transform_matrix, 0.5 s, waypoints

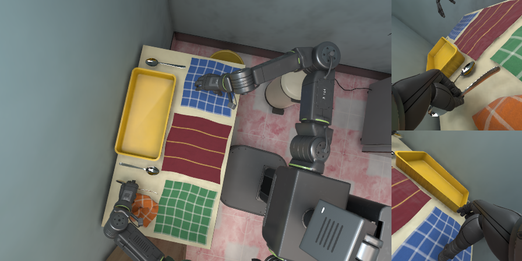R 451 -346 142, 0 0 -100, 100 0 0, 81, tips 13 -10 103, 18 89 104, 3 90 105, -11 90 102, -24 88 86. L 647 119 50, 9 1 -100, -6 100 0, 0, tips 12 -33 104, 18 -41 105, 3 -41 104, -11 -41 102, -23 -40 92. Base. Camera 442 -116 995, 2 -7 -100, -97 -26 0
right matrix: 0.000 1.000 -0.002 0.451 1.000 0.000 0.002 -0.346 0.002 -0.002 -1.000 0.142; gripper: 0.081; thumb: 0.013 -0.010 0.103; index: 0.018 0.089 0.104; middle: 0.003 0.090 0.105; ring: -0.011 0.090 0.102; little: -0.024 0.088 0.086
left matrix: -0.994 -0.064 0.085 0.647 -0.063 0.998 0.006 0.119 -0.085 0.000 -0.996 0.050; gripper: 0.000; thumb: 0.012 -0.033 0.104; index: 0.018 -0.041 0.105; middle: 0.003 -0.041 0.104; ring: -0.011 -0.041 0.102; little: -0.023 -0.040 0.092
base: 0.000 0.000 0.000

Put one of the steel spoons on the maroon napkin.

right matrix: 0.001 1.000 -0.002 0.451 1.000 -0.001 0.002 -0.346 0.002 -0.002 -1.000 0.142
left matrix: -0.995 -0.063 0.083 0.643 -0.063 0.998 0.007 0.118 -0.083 0.002 -0.997 0.061; thumb: 0.015 -0.044 0.100; index: 0.017 -0.039 0.104; middle: 0.003 -0.042 0.104; ring: -0.010 -0.039 0.101
